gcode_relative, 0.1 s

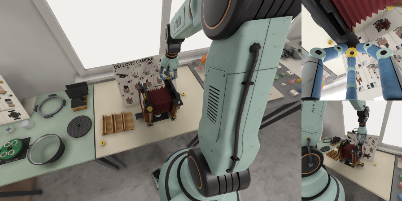R 441 -141 258, 1 0 -100, 96 30 1, 19, tips 0 -18 146, 16 9 146, -15 8 146. Base. Camera 33 177 771, 50 -26 -83, -46 -89 0

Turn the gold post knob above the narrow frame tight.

G91 G1 X-0.1 Y-0.1 Z-0.3 A0.0 B0.0 C-1.5 S5.5
M100 (thumb) 0.0 -3.6 2.0
M100 (index) 5.6 3.1 3.1
M100 (middle) -5.6 2.1 3.0
